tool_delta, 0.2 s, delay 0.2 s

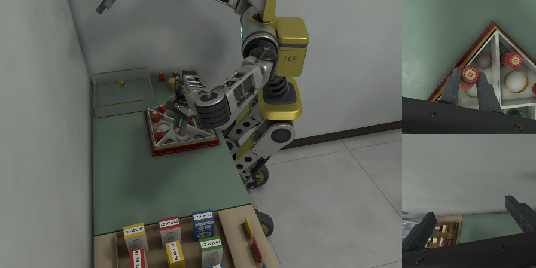R -317 449 1084, -56 50 -66, -47 47 75, 110. L -86 863 949, -19 97 -16, -65 0 76, 25. Base. Camera 1720, 0 68 73, 100 0 0

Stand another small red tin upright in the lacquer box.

R500500500 L475497492509526479476 B500500500
